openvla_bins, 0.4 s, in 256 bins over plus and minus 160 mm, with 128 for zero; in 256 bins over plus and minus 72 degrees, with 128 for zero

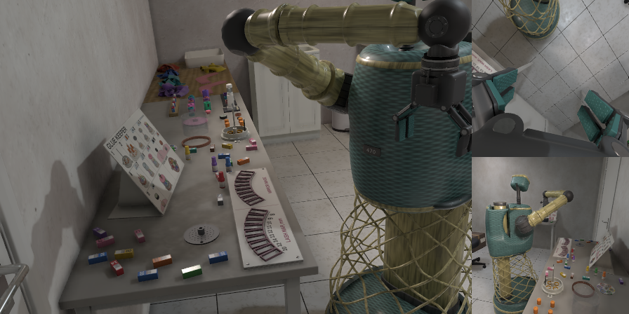R 388 -23 836, 9 92 38, 60 25 -76, 112. Base. Camera 1449, -9 -92 -38

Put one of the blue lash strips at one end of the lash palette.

128 128 128 128 128 128 255 128 128 106
